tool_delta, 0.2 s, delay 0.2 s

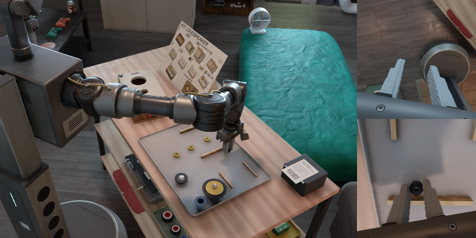R 208 1048 1073, 0 100 0, -73 0 -69, 20. L -693 840 1573, 0 100 0, 87 0 -50, 36. Base. Camera 1892, 0 64 77, 100 -1 0

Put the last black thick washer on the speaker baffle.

R483497496500500500493 L500500500 B500500500
